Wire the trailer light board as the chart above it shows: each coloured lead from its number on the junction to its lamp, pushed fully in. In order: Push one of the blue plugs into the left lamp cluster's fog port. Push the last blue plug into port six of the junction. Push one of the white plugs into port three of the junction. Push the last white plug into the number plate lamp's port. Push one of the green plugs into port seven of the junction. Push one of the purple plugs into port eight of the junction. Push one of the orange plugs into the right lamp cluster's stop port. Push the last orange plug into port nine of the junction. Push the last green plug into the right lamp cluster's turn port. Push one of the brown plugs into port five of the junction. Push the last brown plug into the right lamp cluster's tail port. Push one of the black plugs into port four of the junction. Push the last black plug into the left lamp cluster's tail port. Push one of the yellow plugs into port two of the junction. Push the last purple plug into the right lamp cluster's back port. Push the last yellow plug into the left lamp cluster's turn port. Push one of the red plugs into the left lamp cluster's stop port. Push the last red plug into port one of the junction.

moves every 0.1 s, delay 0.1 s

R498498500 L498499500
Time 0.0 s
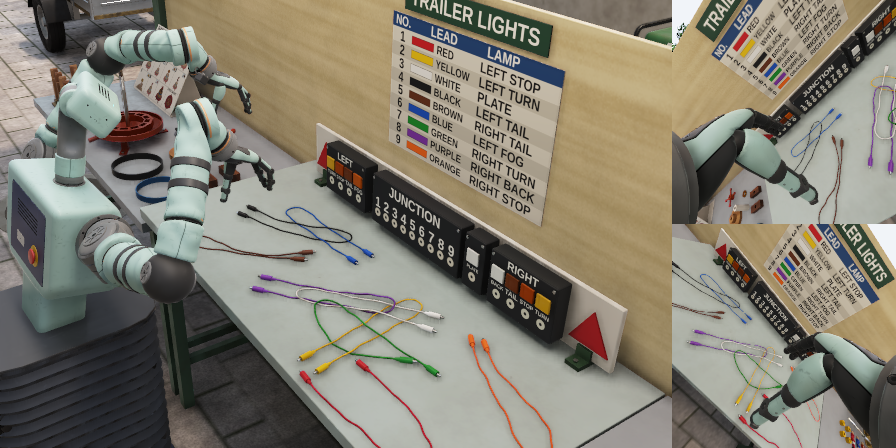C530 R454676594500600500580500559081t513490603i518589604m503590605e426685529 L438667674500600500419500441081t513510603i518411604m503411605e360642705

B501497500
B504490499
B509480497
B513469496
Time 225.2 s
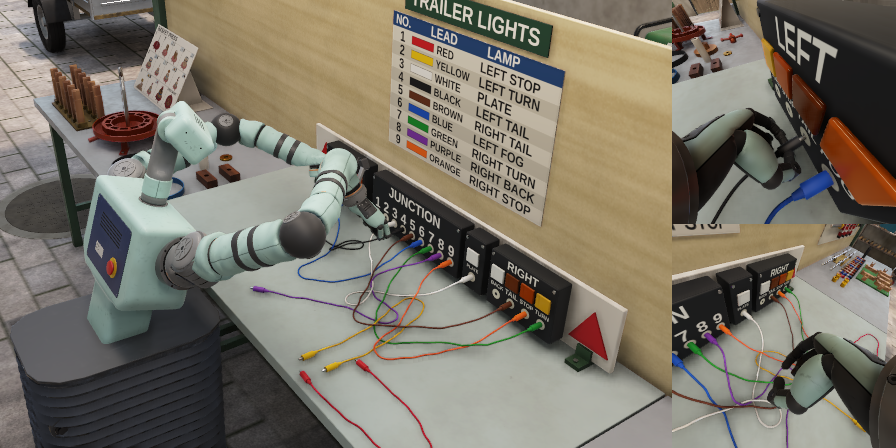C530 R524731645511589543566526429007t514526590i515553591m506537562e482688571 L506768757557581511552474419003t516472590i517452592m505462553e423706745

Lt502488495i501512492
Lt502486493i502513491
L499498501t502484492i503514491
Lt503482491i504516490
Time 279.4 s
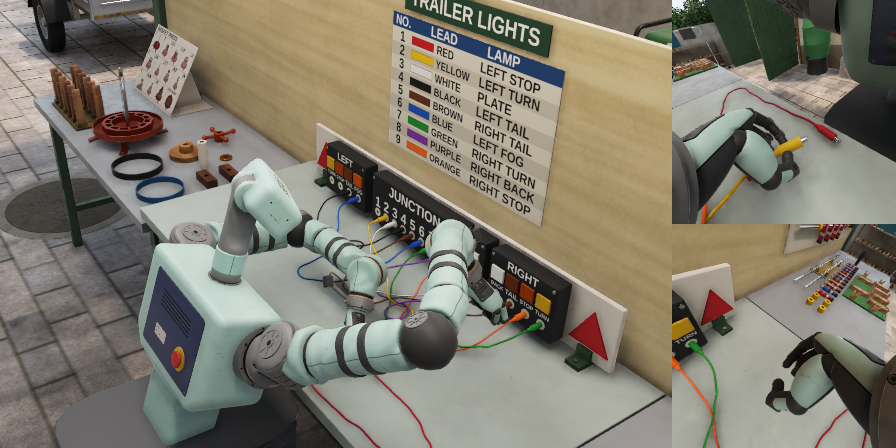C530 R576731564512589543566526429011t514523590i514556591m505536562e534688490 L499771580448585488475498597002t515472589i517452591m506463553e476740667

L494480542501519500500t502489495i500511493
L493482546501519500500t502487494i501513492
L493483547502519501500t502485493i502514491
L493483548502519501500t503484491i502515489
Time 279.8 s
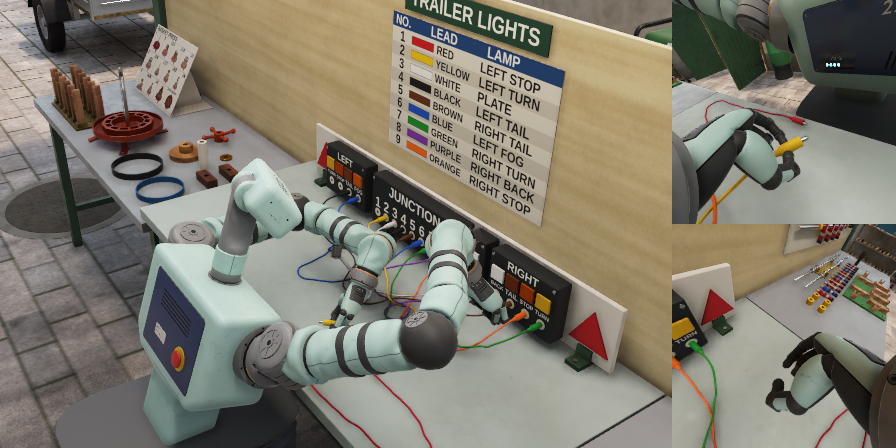C530 R576731564512589543566526429011t514523590i514556591m505536562e534688490 L497762598448585504504498600002t515472590i517452591m506462552e473730672

L493483548502520500500t503483491i503516489
L493484549502520500500
L493487549502519500500
L492491549502519500500
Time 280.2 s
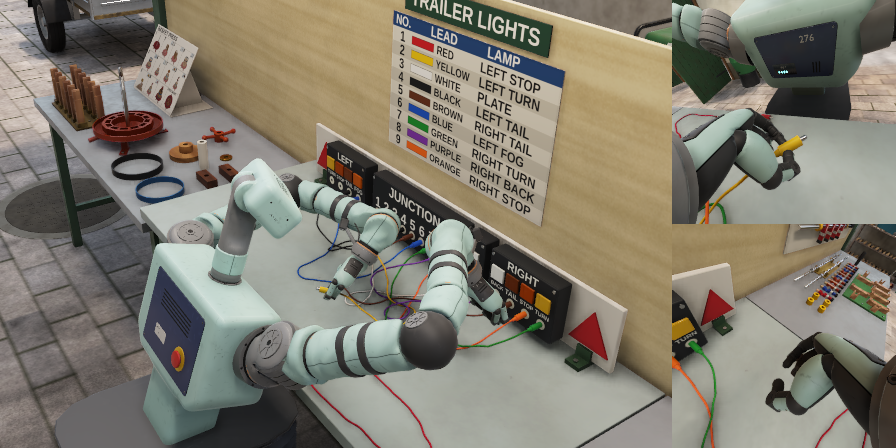C530 R576731564512589543566526429011t514523590i514556591m505536562e534688490 L495755619451585521533496594002t516471589i515452591m506462552e469718676

L492494549502520500500
L492496549502520499500
L492498549503519499500
L492498549503519499500
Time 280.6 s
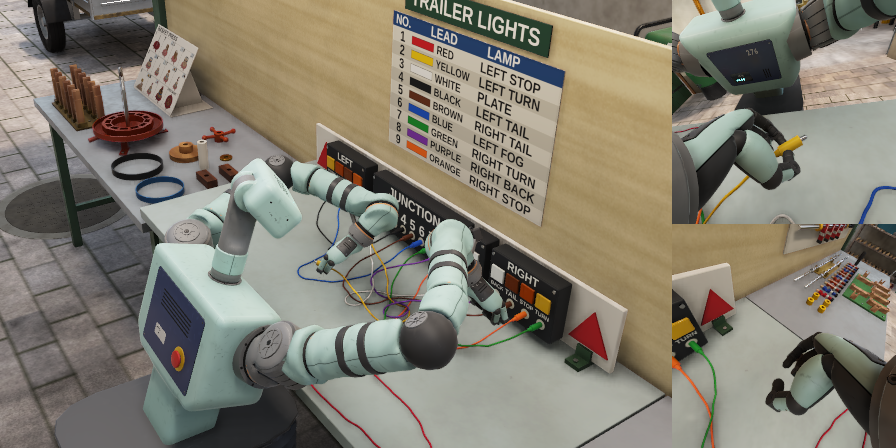C530 R576731564512589543566526429011t514523590i514556591m505536562e534689490 L493753639459585533556495583002t516471589i515452591m506462552e463706678

L492498548502520499500
L491498549502520500500
L491498550502520499500
L491498550502520499500
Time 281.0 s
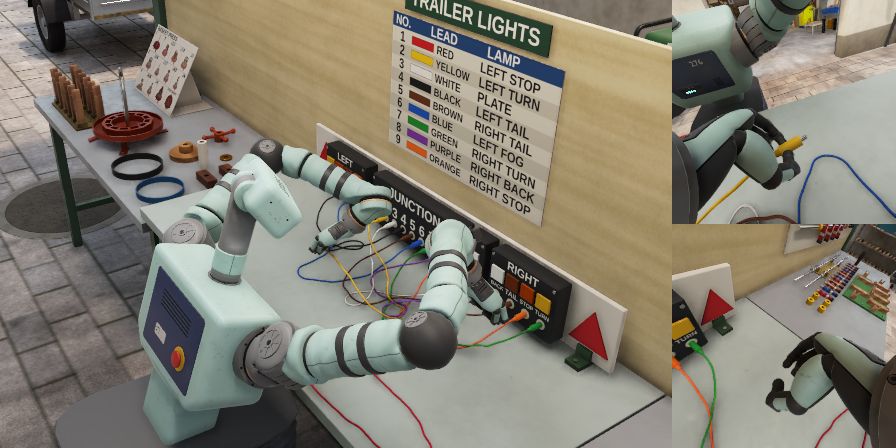C530 R576731564512589543566526429011t514523590i514556591m505536562e534689490 L490752663473585546579493561002t516471589i515452591m506462552e456695678

L491499550502520499500
L492499550502520499500
L492499551502520499500
L491500551502520498500
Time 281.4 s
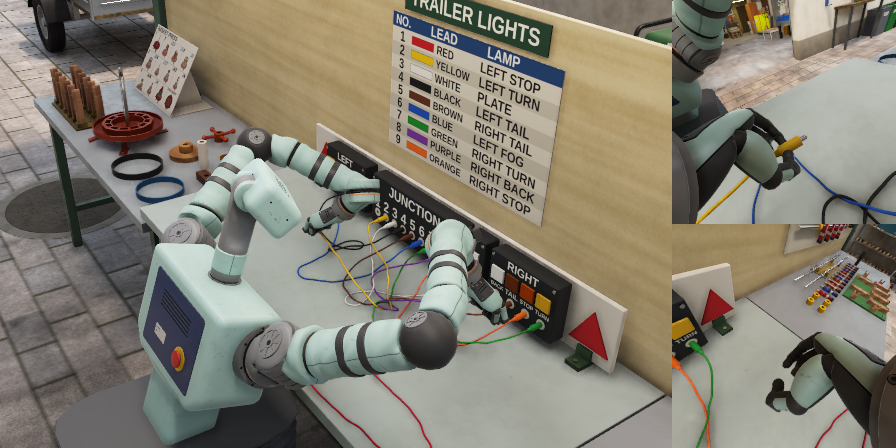C530 R576731564512589543566526429011t514523590i514556591m505536562e534689490 L488752685489585552593491535002t516471589i515452591m506462552e449689679

L491500550502519498500
L491499550502519499500
L491499550502520499500
L491501551501520499500
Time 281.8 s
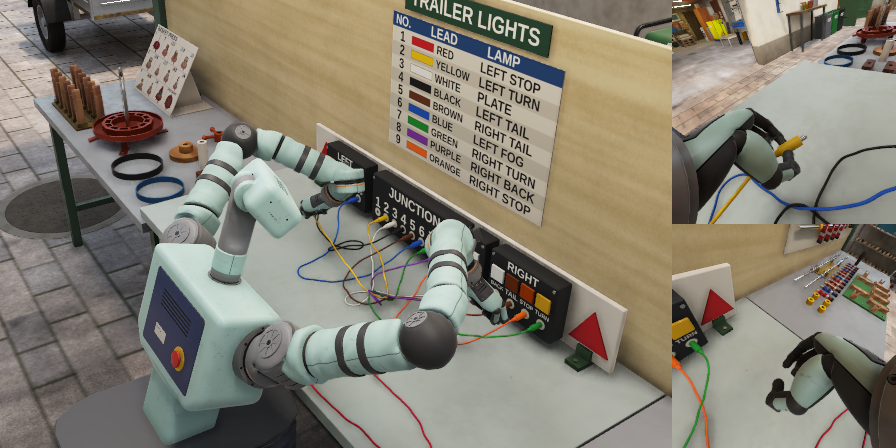C530 R576731564512589543566526429011t514523590i514556591m505536562e534689490 L485753707506584554599489507002t516471589i515452591m506462552e439688683

L491503551501520499500
L491504551501520498500
L492505551501520498500
L491505551501519498500
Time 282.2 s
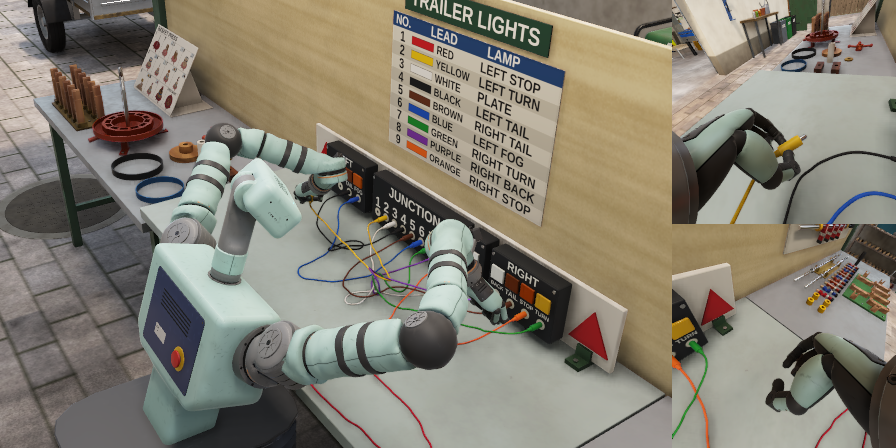C530 R576731564512589543566526429011t514523590i514556591m505536562e534689490 L483754726520584550597487481002t516471589i515452591m506462552e428691688

L491506551501519498500
L492506551501520498500
L492506550501520499500
L495507546501520499500
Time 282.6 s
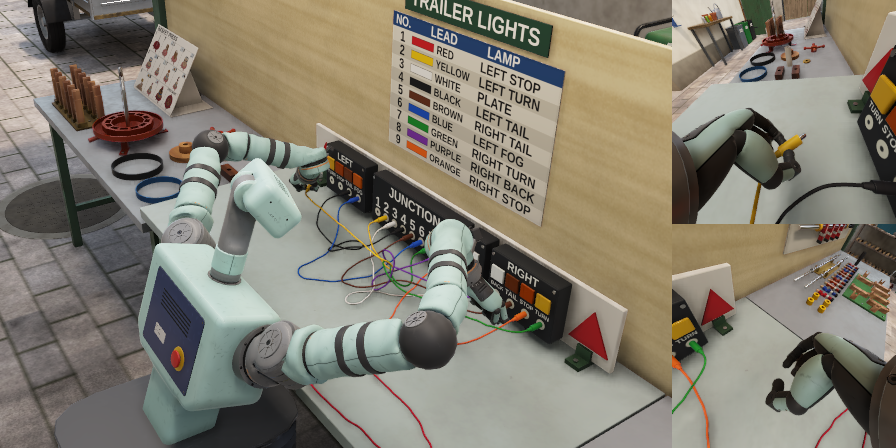C530 R576731564512589543566526429011t514523590i514556591m505536562e534689490 L481757749536584541588485454002t516472589i515452591m506462552e420697692

L498509542501519498500
L504512533501518498500
L509514524501517498500
L512513517501515498500
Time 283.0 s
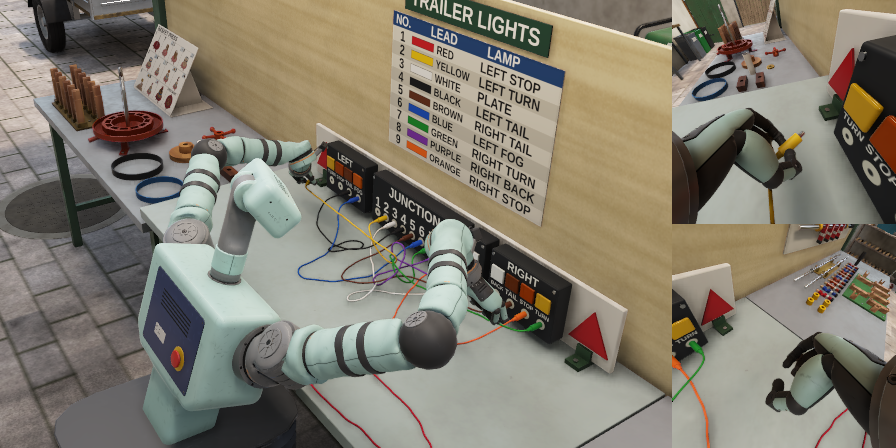C530 R576731564512589543566526429011t514523590i514556591m505536562e534689490 L481761767547584529571484432002t518472590i515453591m506462552e419704694

L512511512501512499500
L511507510501508499500
L510503508501505499500
L507500505
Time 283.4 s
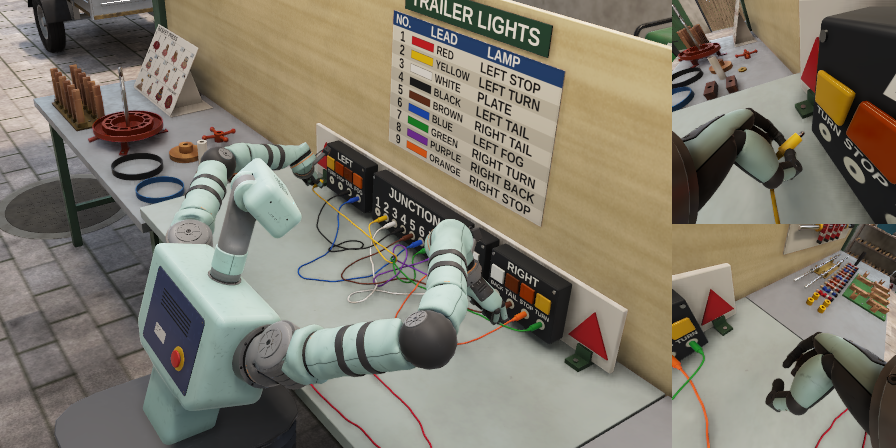C530 R576731564512589543566526429011t514523590i514556591m505536562e534689490 L488767775553583518555483418002t518472590i515453591m506462552e425710696

L504499502
L501499500500500500500t500484492i504516489
hold
hold
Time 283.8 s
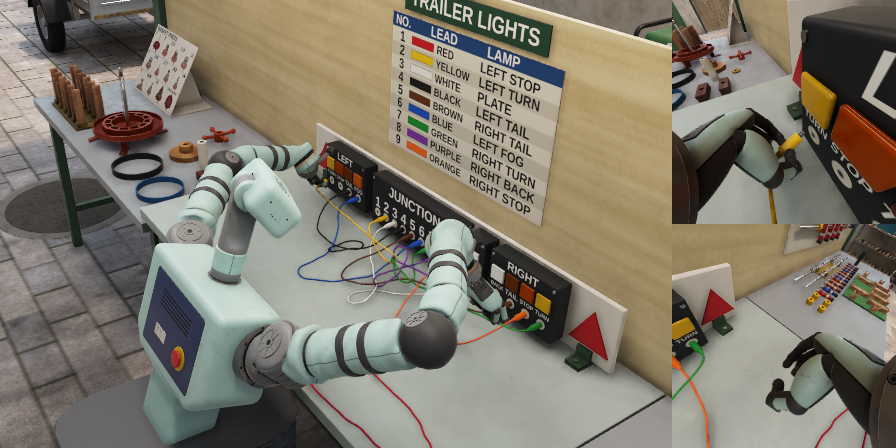C530 R576731564512589543566526429011t514523590i514556591m505536562e534688490 L490768776554583517554483417002t518472590i515453591m506462552e428712695

hold
hold
Lt499486493i503514490
Lt499488494i503512491
Lt498489495i502511492
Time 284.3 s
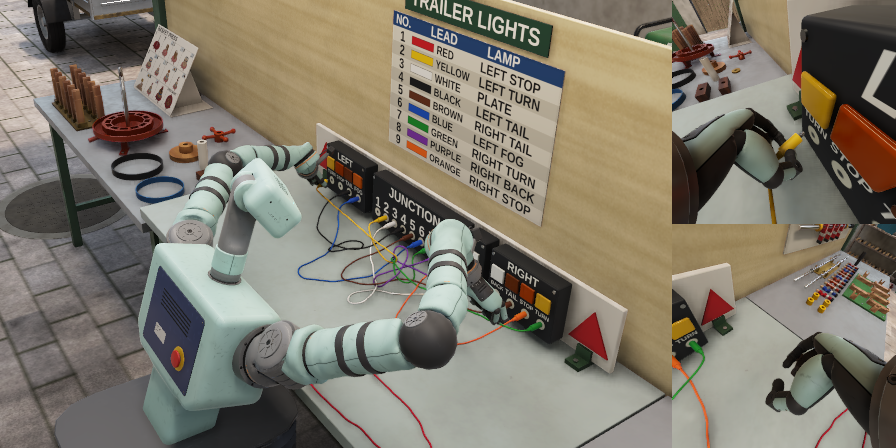C530 R576731564512590543566526429011t514523590i514556591m505536562e534688490 L490768776554583517554483417002t518472590i516453591m506462552e428712695

Lt498490496i502510493
hold
Lt499490496i501509494
hold
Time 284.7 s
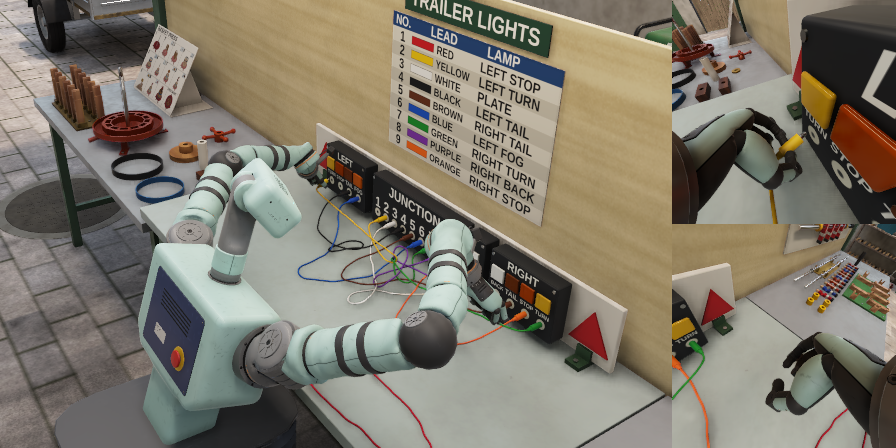C530 R576731564512590543566526429011t514523590i514556591m505536562e534688490 L490768776554583518554483417003t517473591i518453591m506462552e428712695

hold
Lt499490496i501508495
hold
hold
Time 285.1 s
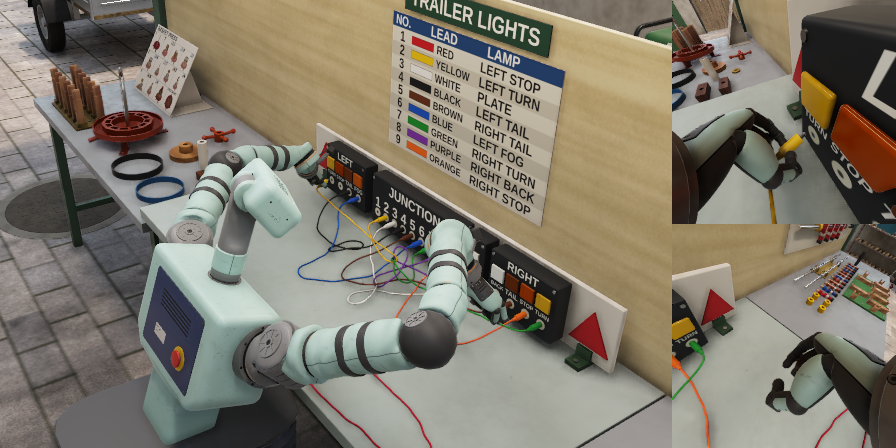C530 R576731564512590543566526429011t514523590i514556591m505536562e534688490 L490768776554583517554483417003t517474591i516453591m506462552e428712695

hold
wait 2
L499498499
L500498499
L502499498
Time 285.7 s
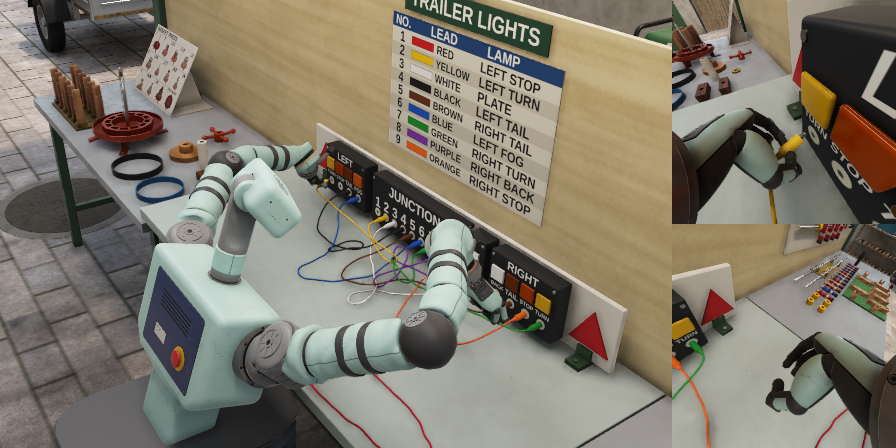C530 R576731564512590543566526429011t514523590i514556591m505536562e534688490 L490768776554583518554483417004t517474591i517453591m506462552e428712695

L504500497
L505500498
L504499500t500491496i500506496
L503498501t500492497i500505497
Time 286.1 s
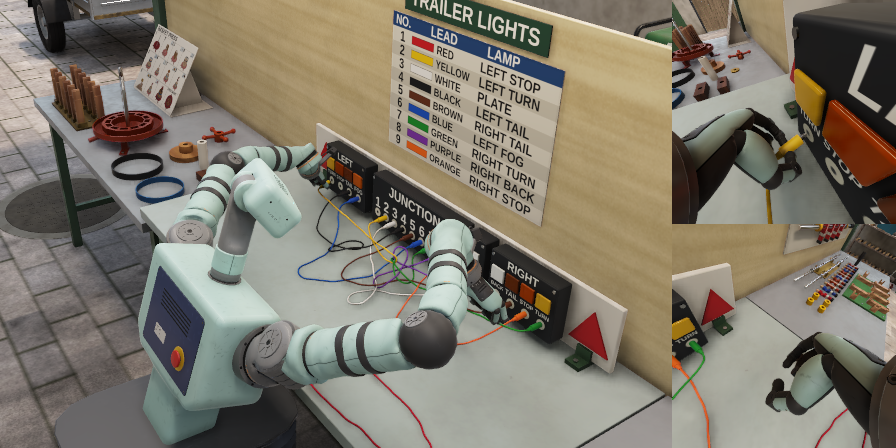C530 R576731564512590543566526429011t514523590i514556591m505536562e534688490 L492768776554583517554483417003t516474591i517453591m506462552e430713695

L502497502t500491496i500506496
L500496502t500492496i501505497
L499496502t501491496i501506497
Li501507497
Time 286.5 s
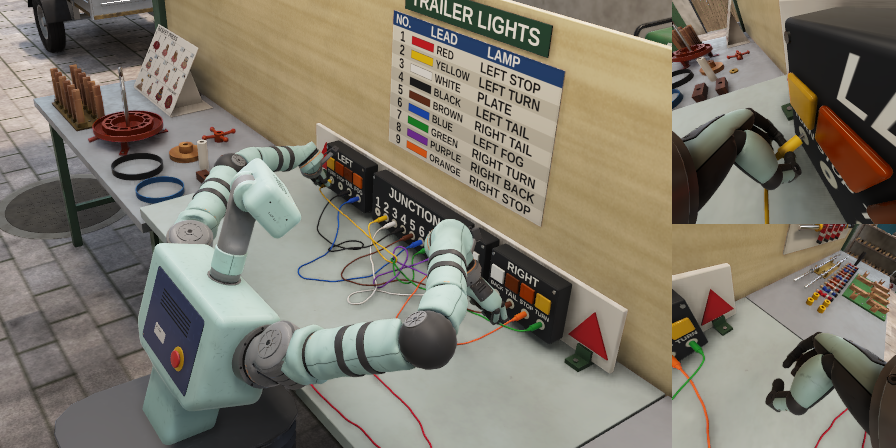C530 R576731564512589543566526429011t514523590i514556591m505536562e534688490 L493768777554583517554483417004t516474591i516453590m506462552e432714695

L499498501t502489495
hold
hold
hold
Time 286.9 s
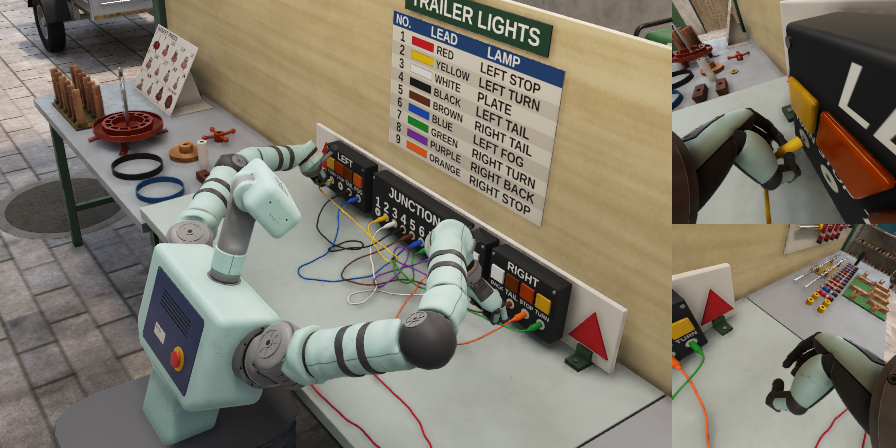C530 R576731564512589543566526429011t514523590i514556591m505536562e534688490 L493767777554583517554483417003t515474591i516453590m506462552e432714695

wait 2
L499498500t502485492i502511493m500500501
L499497501t503481489i503514491
L500496502t503480489i503515491
L500496502i503516490
